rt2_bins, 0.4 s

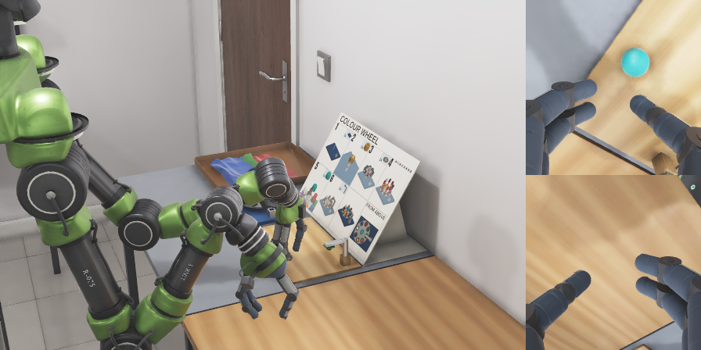R 446 -325 142, 9 1 -100, -77 64 -7, 40, tips 0 -29 145, 12 27 146, -12 28 147. L 640 25 52, 0 -1 -100, 84 54 0, 30, tips 0 24 146, 12 -23 147, -12 -23 147. Base. Camera 15 -1468 972, 32 86 -40, 93 -36 -2

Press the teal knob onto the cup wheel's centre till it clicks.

0 128 128 128 128 128 128 175 128 128 128 128 128 128 128 128 128 129 150 127 130 127 128 195 128 128 128 128 128 128 128 128 128 128 128 128
